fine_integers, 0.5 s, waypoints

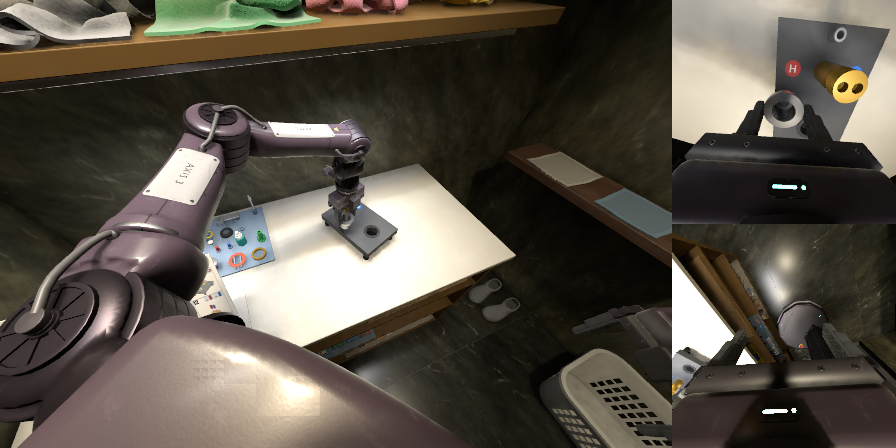R 356 -301 294, 0 0 -100, -87 -50 0, 110. L 580 249 123, 0 0 -100, 94 -33 0, 56. Base. Camera 124 37 686, 56 31 -77, 48 -88 0
35569,-30103,29377,27217,-15685,31,11000,57988,24913,12321,-25648,-18121,60,5565,0,0,0

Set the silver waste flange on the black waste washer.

35582,-30241,29347,27230,-15690,11,11000,61452,16230,11612,-25639,-18172,57,4585,4,-12,2
